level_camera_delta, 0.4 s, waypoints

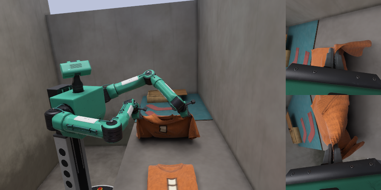R -60 600 1461, 32 72 62, -7 67 -74, 3. L 298 598 1430, 49 66 56, -6 67 -74, 3. Base. Camera 840, -2 28 96, 100 8 0

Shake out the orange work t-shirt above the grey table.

R494557441505500500497 L496554441505501500497 B500500500
